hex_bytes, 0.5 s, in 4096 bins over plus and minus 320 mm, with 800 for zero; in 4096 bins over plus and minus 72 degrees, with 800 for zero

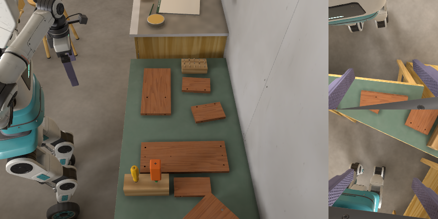R -348 724 767, 0 100 0, 27 0 -96, 128. L -484 746 1015, 0 100 0, -27 0 96, 128. Base. Camera 1180, -1 78 62, 100 1 0

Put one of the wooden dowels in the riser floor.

8008008008008008000008008008008008008000008968007DC
